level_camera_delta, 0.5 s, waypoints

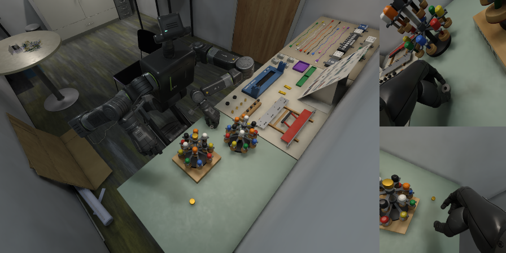R -171 635 379, 16 98 13, 60 1 -80, 19, tips 16 23 124, 15 71 125, 7 43 74, -10 40 66, -21 39 59. L 81 896 676, 0 100 0, -87 0 49, 10, tips 15 -30 124, 15 -65 126, 6 -43 74, -10 -40 66, -22 -39 60. Base. Camera 913, -5 80 60, 100 6 0

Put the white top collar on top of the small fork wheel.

R500500500499501501500t500500500i500500500m500500499r500500500l500500500 L500502500499500501490t501489497i502513497m500500498r500500498l501500498 B500500500
